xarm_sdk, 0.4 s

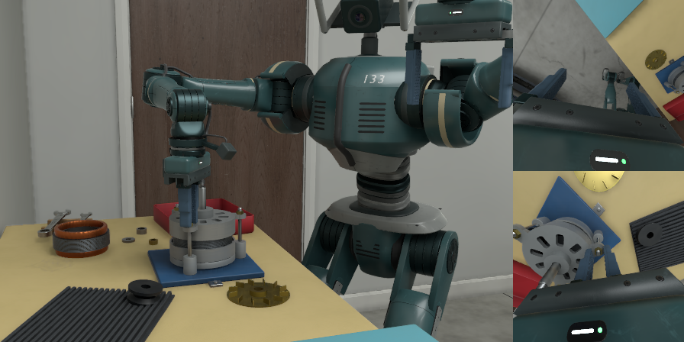R 490 -120 119, 1 0 -100, 92 39 1, 20. L 455 352 356, 0 0 -100, 0 -100 0, 110. Base. Camera 1206 612 381, -77 -61 -17, -62 78 1
right.set_servo_cartesian([490.0, -120.0, 119.3, 179.6, 0.0, 112.7])
right.set_gripper_position(155)
left.set_servo_cartesian([455.0, 352.3, 356.1, 180.0, 0.0, 0.1])
left.set_gripper_position(850)
base.move(0.0, 0.0, 0.0)

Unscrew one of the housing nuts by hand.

right.set_servo_cartesian([489.9, -120.6, 119.9, 179.7, -0.1, 62.7])
left.set_servo_cartesian([455.0, 352.2, 356.2, 180.0, 0.0, 0.1])
base.move(-0.1, 0.0, 0.0)
